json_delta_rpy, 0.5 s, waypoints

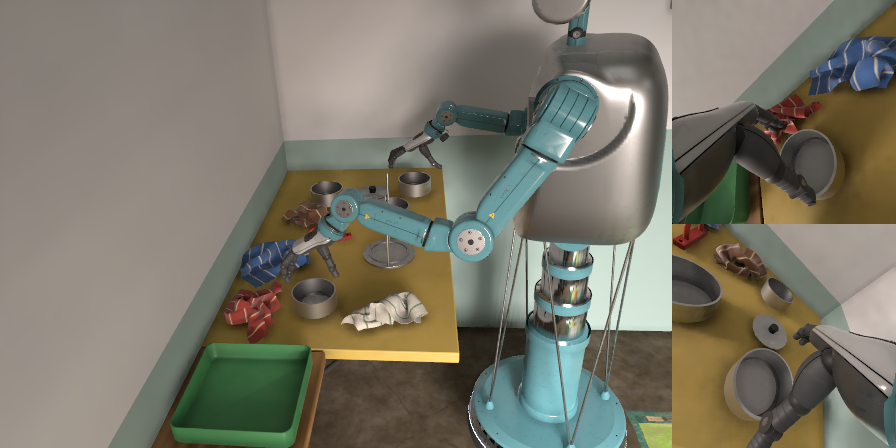R 511 -341 83, 0 0 -100, 99 12 0, 96, tips 15 -37 106, 21 130 107, 4 130 108. L 578 359 97, 0 0 -100, -94 -34 0, 96, tips 15 12 123, 21 -106 124, 4 -106 125. Base. Camera 31 1363 865, 37 -79 -48, -92 -38 -8

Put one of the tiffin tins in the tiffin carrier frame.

{"right": {"position": {"x": -0.3, "y": 0.6, "z": -45.0}, "thumb": {"thumb_x": -0.5, "thumb_y": 0.3, "thumb_z": 0.3}, "index": {"index_x": -0.1, "index_y": 0.1, "index_z": -0.1}, "middle": {"middle_x": 0.1, "middle_y": -0.3, "middle_z": 0.1}}, "left": {"position": {"x": 0.0, "y": 0.1, "z": 0.0}}}
